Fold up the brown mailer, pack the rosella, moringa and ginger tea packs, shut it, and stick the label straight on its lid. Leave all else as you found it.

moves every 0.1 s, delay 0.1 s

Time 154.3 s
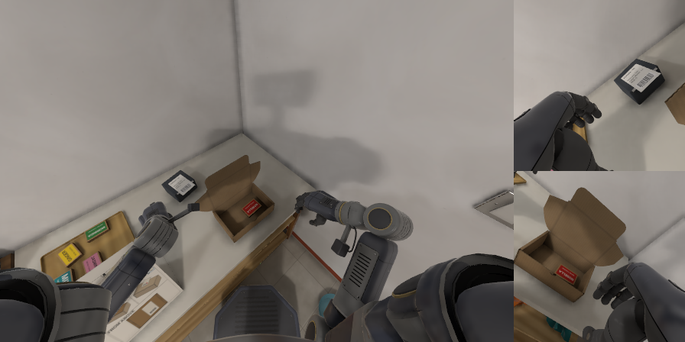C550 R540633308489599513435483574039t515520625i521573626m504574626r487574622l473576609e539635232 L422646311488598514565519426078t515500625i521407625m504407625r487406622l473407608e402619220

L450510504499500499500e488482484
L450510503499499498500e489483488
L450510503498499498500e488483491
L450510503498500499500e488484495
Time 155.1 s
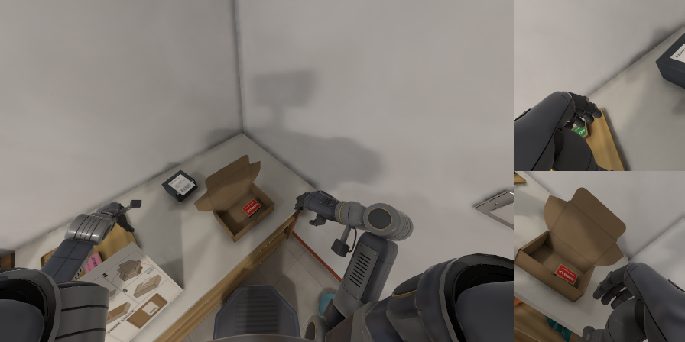C550 R540633308489599513435483574039t515520625i521573626m504574626r487574622l473576609e539635232 L374657316494600507566510426078t515500625i521407625m504407625r487406622l473407608e393607213

L451510503498500498500e495501512
L451510503498500499500e494502516
L452511503498500499500e494502519
L451511502498499499500e492498522
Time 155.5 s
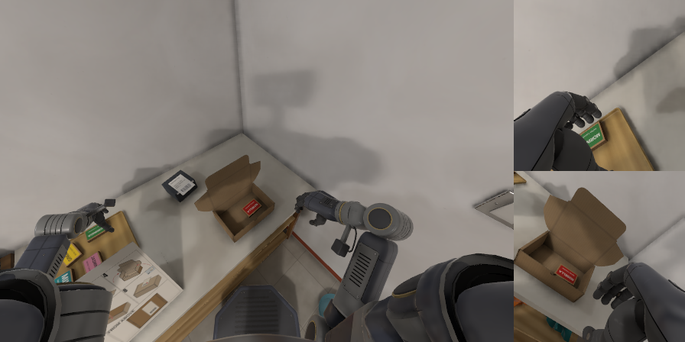C550 R540633308489599513435483574039t515520625i521573626m504574626r487574622l473576609e539635232 L352662318496600504566506425078t515500625i521407625m504407625r487406622l473407608e390607218

L451511502498499498500e491497526
L451510502498500499500e488493529
L456509502499500499500
L462507502499500499500
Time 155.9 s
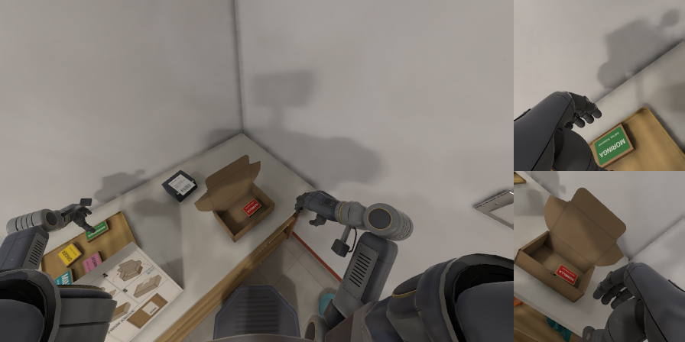C550 R540633308489599513435483574039t515520625i521573626m504574626r487574622l473576609e539635232 L330667319500600501567501425078t515500625i521407625m504407625r487406622l473407608e386605229

L476504501
L491501500
L500499499500499501500
hold
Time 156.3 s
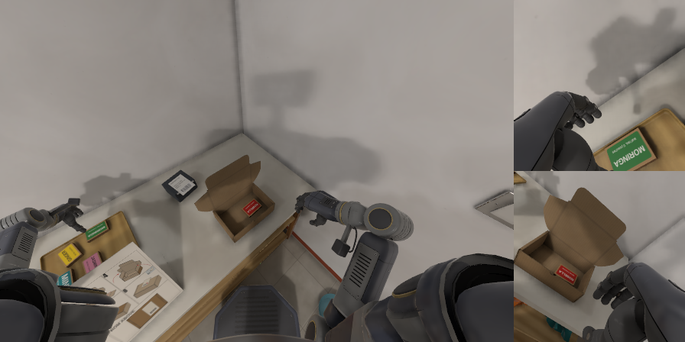C551 R540633308489599513435483574039t515520625i521573626m504574626r487574622l473576609e539635231 L322669320501600500567500425078t515500625i521407625m504407625r487406622l473407608e383601238

hold
hold
hold
hold
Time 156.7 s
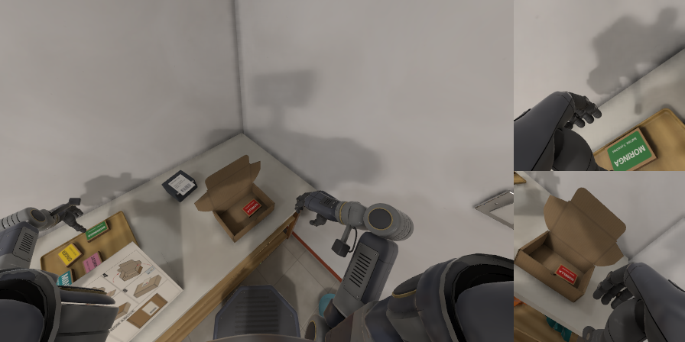C550 R540633308489599513435483574039t515520625i521573626m504574626r487574622l473576609e539635232 L322669320500600500567500426078t515500625i521407625m504407625r487406622l473407608e383601238

L503500498
hold
hold
hold
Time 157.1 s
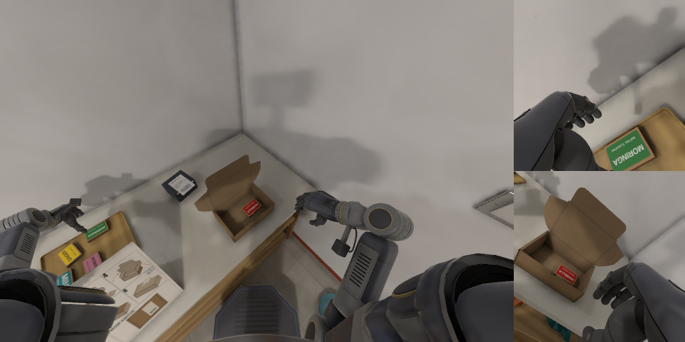C550 R540633308489599513435483574039t515520625i521573626m504574626r487574622l473576609e539635232 L322669320500600500567500426078t515500625i521407625m504407625r487406622l473407608e383601237

L501513499t500497500i500505500m500505500r500505500l500502501
L500527498
L501535498t500497500
L501535499t500500499m500501500
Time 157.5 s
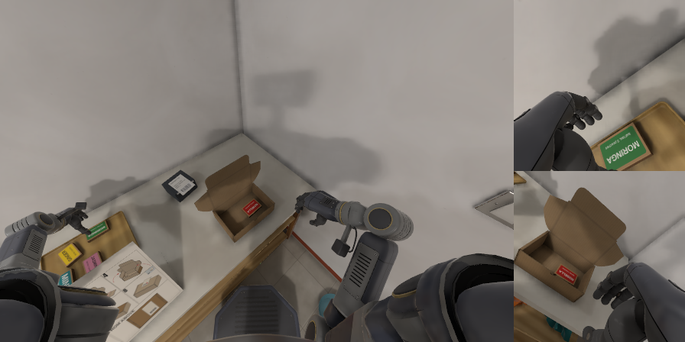C550 R540633308489599513435483574039t515520625i521573626m504574626r487574622l473576609e539635232 L322677320501600500567500426071t515497625i521411625m504411625r487411622l473409608e384603240

L501530499500501501500t500495500i500503500m500501500
L501522498t500498500i501500500m499500500
L504512495i500499500m499500500
L507503492m500499500
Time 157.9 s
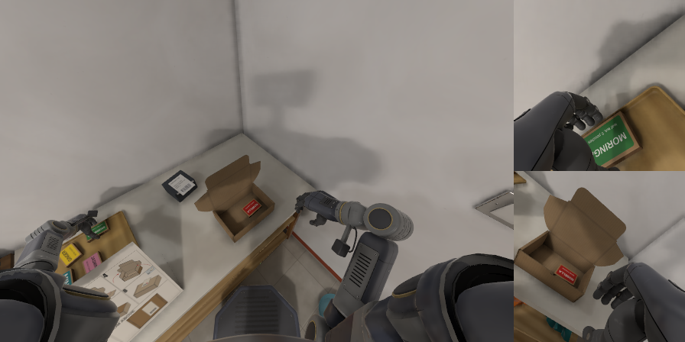C551 R540633308489599513435483574039t515520625i521573626m504574626r487574622l473576609e539635231 L322689319500600500566500425067t515494624i521413625m504412625r487411622l473409609e387607246

L508499490m501500500
L509500490m501502500
L507503494
L503506497m500503500
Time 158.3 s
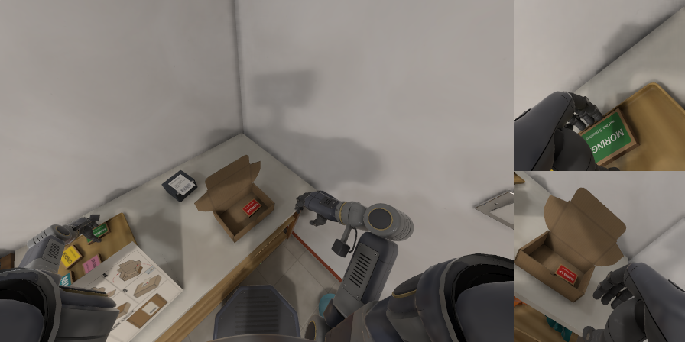C550 R540633308489599513435483574039t515520625i521573626m504574626r487574622l473576609e539635232 L325690316499600501566501425069t515495625i521412625m504409625r487411622l473409609e388609241

Lm500504500
Lm500504501
hold
Lm500504501
Lt500496500i500504500m500501501r500504500l500504501
